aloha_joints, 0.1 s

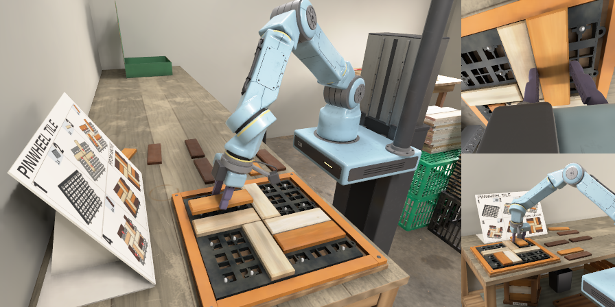R joints -22 51 22 81 -55 49 50, 622 339 923, 31 0 -95, 1 -100 0, 45. Torso joints 538. Base. Camera 777 847 1304, -29 -85 -44, -95 32 0
[-0.380, 0.892, 0.376, 1.409, -0.953, 0.850, 0.876, 0.63, 0.538, 0.000, 0.000, 0.000]

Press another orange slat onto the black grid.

[-0.387, 0.906, 0.364, 1.407, -0.960, 0.836, 0.890, 0.50, 0.538, 0.000, 0.000, 0.000]
